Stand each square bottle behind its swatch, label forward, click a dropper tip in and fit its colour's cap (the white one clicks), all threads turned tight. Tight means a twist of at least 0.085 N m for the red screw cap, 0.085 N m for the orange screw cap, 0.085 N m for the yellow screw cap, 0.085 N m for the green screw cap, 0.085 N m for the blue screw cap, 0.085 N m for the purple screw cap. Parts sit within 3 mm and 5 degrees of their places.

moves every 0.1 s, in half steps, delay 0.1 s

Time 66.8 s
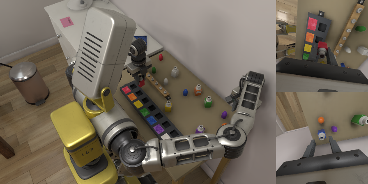C550 R598721398500600499446501584045e561666337 L487715451501600500582499558029e437674496

L456542539499508503500
L477546521
L491538508
L498522504
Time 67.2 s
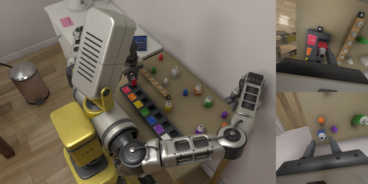C550 R598721398500600500446500584045e561666336 L479724458499600500584501554029e419676496

L500510500
hold
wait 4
R502502499
hold
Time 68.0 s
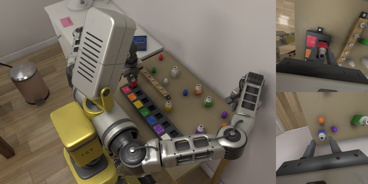C550 R598721398500600500446500584045e561666336 L479726459500600500584500554029e418677496

hold
hold
R500510500500498500500 L499508503
R500526500 L499516503
R500552500 L498522501
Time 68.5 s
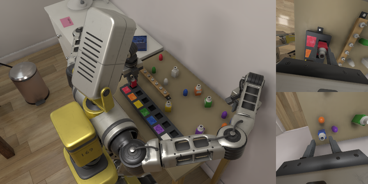C550 R598722398500600500446500584045e561667336 L479726459500600500584500554029e418677496

R500568500 L500522500
R500554500 L500522500
R500528500500498500480 L500520500
L500514500
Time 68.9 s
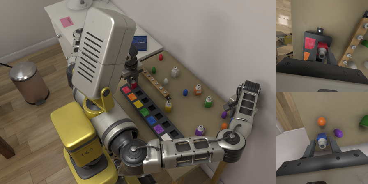C550 R598734398500600500446500584045e561672336 L479731459500600500584500554029e417679496

R500504500 L500508500
hold
R500504500500500500495 L500502500
hold
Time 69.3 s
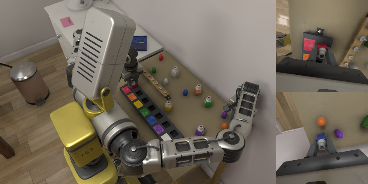C550 R598734398500600500445500583029e561673337 L479733459500600500584500554029e417680496

hold
L500500500500500500515
hold
hold
hold
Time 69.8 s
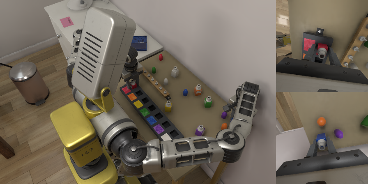C550 R598734398500600500445500583029e561673337 L479733459500600500584500554044e417680496

R500502500500502500500 L503498501
R500494500500512500500 L503484501
R497480499500526500500 L503466501
R489452502500552500500 L513438506500496500500
R476432503500576500500 L531418512500492500500
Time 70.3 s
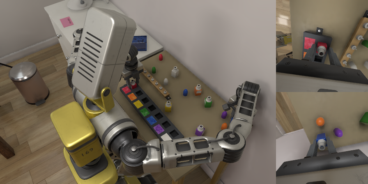C550 R598733398500600500453500588029e561672336 L479730459500600500584500554044e417678496

R454432505500592500500 L559422525500488500500e555468506
R431444506501600502500 L586440534500486500500
R413464511501600502500e497470476 L602468541500484500500
R400484512498594501500 L608490542500482500500
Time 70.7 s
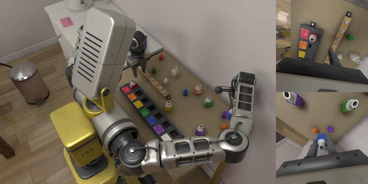C550 R589719399500600500515500599029e561665332 L491714464500600500580500560044e428673497

R389496513498592501500 L609500544502482499500
R384500514501592502500 L609502544502484499500
R383500512501592502500 L606506543502486499500
R384500514501590502500 L600510542502488499500
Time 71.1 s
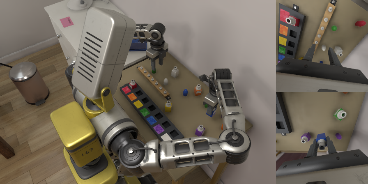C550 R566717402501600500575500566029e561661330 L515712473499600499571501570044e447672493

R383500515501590502500e494478529 L591516538502490499500e574494467
R383500515501592502500e491472538 L570528530502492499500
R383500512498592501500e487466545 L550538521
R386502513498594501500e483462553 L529538513
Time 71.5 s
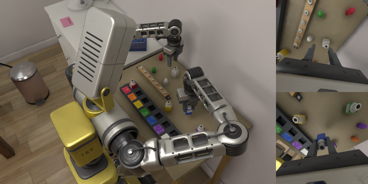C550 R541717405500600501600500506029e560656336 L534715480499600499566501575044e463671487

R391500512501598502500e477462558 L513528506
R406508510501596502500 L502514503
R428516509500590500500
R452528506500570500500 L500502500
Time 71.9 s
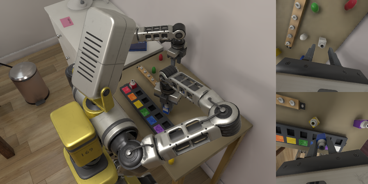C550 R518718408500600500580500440029e555649348 L537721482500600500565501576044e466674485

R474536504500542500500
R489532502501520502500
R498520501 L500500500500498500500
R500510500
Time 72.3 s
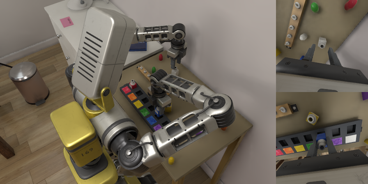C550 R511724409500600500554500416029e553649354 L537721482500600500565500576044e466674485

hold
R500500500
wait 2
R500504500 L500508500
R500510500 L500520500
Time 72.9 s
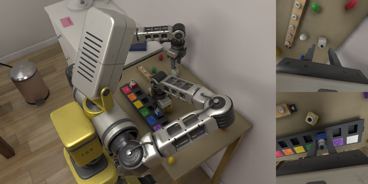C550 R511726409500600500554500416029e554650355 L537721481500600500565500576044e466674485

R500516500 L498544501
R500522500 L498568501
R500522500 L500562500
R500520500 L500536500499502498481
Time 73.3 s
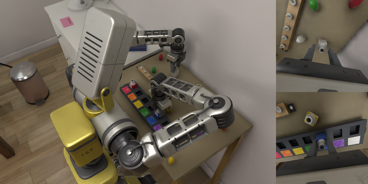C550 R511729409500600500554500416029e554652355 L537730482500600500565500576044e465678485

R500516500 L500512500
R500512500 L500504500500500500500
hold
hold
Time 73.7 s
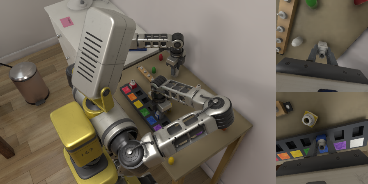C550 R511733409500600500554501416029e554654356 L537735482500600500565500576029e465681485

L500502500500500500495
hold
R501500502499500498515
hold
R500500500
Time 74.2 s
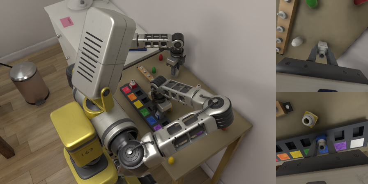C550 R511733409500600500554500416029e554654357 L537735482500600500565500576029e465681485

hold
hold
hold
hold
R500488500 L499494494500498500500
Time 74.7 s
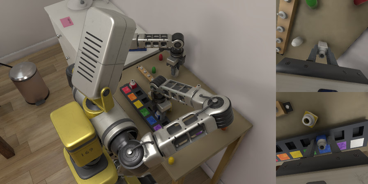C550 R511733409501600500554500416044e554654357 L537735482500600500565500576029e465681485

R502472499 L499480482500494500500
R509444492 L495450454502488499500
R521418480 L493420423500482500500e503460501
R544406457e508456416 L490404394500470500500
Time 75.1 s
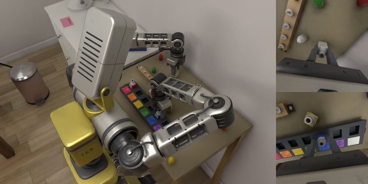C550 R511726409501600500554500416044e554651354 L537730477500600500562500579029e465679485

R568410435e512466385 L487404375498458501500
R586436418e514492368 L487422367498450501500
R595468410498500501500e510516366 L488448365498442501500
R597490406e501532366 L488474365500438500500e547476462
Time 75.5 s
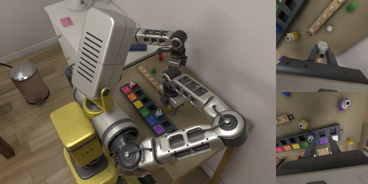C550 R525708396501600501554500416044e556644331 L534710452501600500537500593029e470669482

R599498405e491538372 L486492366500436500500e546468456
R599502405e480542381 L486500366498434501500e552474450
R602502406e474542394 L487500367498436501500e553482440
R602502406e467542408 L487502367498442501500e555486432
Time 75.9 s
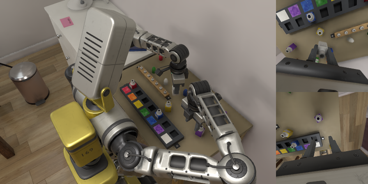C550 R545707375500600500554501416044e554652303 L531707423500600501491499600029e480664472

R600504407e467540422 L486504368498448501500
R594510413e470538439 L489520381499458498500
R583516421e475532454 L490542399499470498500
R561518442e481522469 L494562429497482499500
